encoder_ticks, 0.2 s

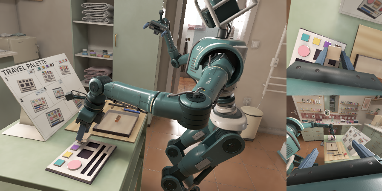R joints 51 47 1 111 -58 85 -38, 391 -196 413, 15 96 -24, 95 -8 29, 110. L joints 48 72 -48 93 -109 73 20, 506 458 61, 34 2 -94, 5 -100 0, 43. Torso joints 343. Base. Camera 191 988 460, 18 -91 -37, -97 -22 8
2623,2588,2056,3308,1388,3010,1611,110,2590,2863,1501,3101,810,2878,2276,43,343,0,0,2048

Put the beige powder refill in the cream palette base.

2624,2588,2056,3308,1388,3010,1611,110,2547,2931,1510,3092,886,2823,2157,38,343,0,0,2048
